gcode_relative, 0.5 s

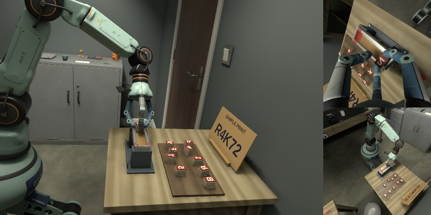R 424 -49 111, 6 -52 -85, -8 85 -52, 32, tips 0 -23 146, 22 12 147, -21 12 147. Base. Camera 385 -788 458, 14 93 -35, 99 -10 12

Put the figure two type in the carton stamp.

G91 G1 X-0.3 Y3.1 Z-4.4 A0.0 B0.0 C0.0 S16.8
M100 (middle) 1.0 0.0 0.0
